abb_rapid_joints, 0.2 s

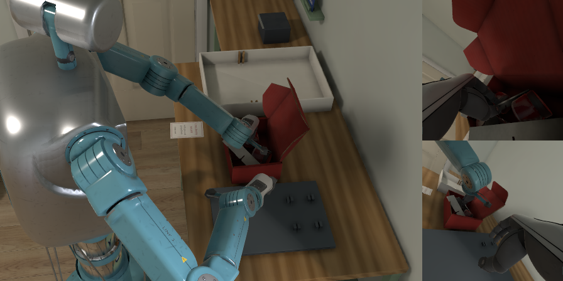R joints 36 64 -62 121 28 -33 44, 435 -196 943, 18 20 -96, 85 46 26, 48, tips 15 15 124, 21 78 125, 4 78 125. L joints 59 -4 -85 52 11 -96 111, 544 78 864, 10 21 -97, -66 -72 -22, 0, tips 15 -39 124, 22 -52 126, 4 -55 125. Torso joints 390. Base. Camera -10 -899 2049, 27 63 -73, 92 -38 1
T_ROB_R: MoveAbsJ [35.8,64.2,-61.8,120.9,27.8,-32.8,43.8], vmax, fine, tool0;
T_ROB_R: g_MoveTo 47.9;
T_ROB_R: Set_thumb [15.3,15.5,124.0];
T_ROB_R: Set_index [21.1,78.4,125.1];
T_ROB_R: Set_middle [3.8,78.4,125.0];
T_ROB_L: MoveAbsJ [58.7,-4.4,-85.3,52.4,11.4,-95.7,110.6], vmax, fine, tool0;
T_ROB_L: g_MoveTo 0.0;
T_ROB_L: Set_thumb [14.9,-39.4,124.2];
T_ROB_L: Set_index [21.8,-52.4,125.7];
T_ROB_L: Set_middle [4.0,-54.5,125.3];
Set_torso [390.3];
Set_base [0.0,0.0,0.0];

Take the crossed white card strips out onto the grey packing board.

T_ROB_R: g_MoveTo 48.1;
T_ROB_R: Set_thumb [15.5,15.4,124.0];
T_ROB_R: Set_index [21.1,78.4,125.0];
T_ROB_R: Set_middle [3.9,78.5,124.9];
T_ROB_L: MoveAbsJ [59.0,-2.0,-84.8,58.2,11.1,-98.8,111.2], vmax, fine, tool0;
T_ROB_L: Set_thumb [16.2,-51.0,119.5];
T_ROB_L: Set_index [20.1,-43.3,122.1];
T_ROB_L: Set_middle [4.2,-50.6,123.5];
Set_base [0.0,0.2,0.0];
